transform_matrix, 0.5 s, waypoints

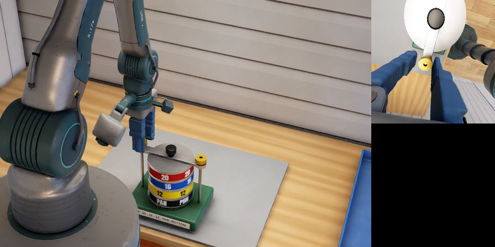R 405 -135 207, -1 1 -100, -93 37 1, 37. Base. Camera -833 -267 1203, 80 1 -60, 3 -100 2
matrix: -0.370 -0.929 -0.006 0.405 -0.929 0.370 0.007 -0.135 -0.005 0.009 -1.000 0.207; gripper: 0.037
base: 0.000 0.000 0.000

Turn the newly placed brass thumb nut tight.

matrix: 0.636 -0.772 -0.005 0.409 -0.772 -0.636 0.001 -0.149 -0.004 0.004 -1.000 0.206
